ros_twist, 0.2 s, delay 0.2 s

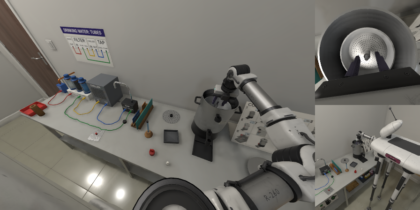R 836 -154 286, 22 0 -98, -1 -100 0, 44. Base. Camera 248 29 715, 69 26 -68, 35 -94 0

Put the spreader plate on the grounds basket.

twist: {linear: {x: 0.001, y: -0.001, z: 0.165}, angular: {x: 0.00, y: 0.00, z: 0.00}}
gripper: {position: 0.044}
cmd_vel: {linear: {x: 0.000, y: 0.000}, angular: {z: 0.00}}
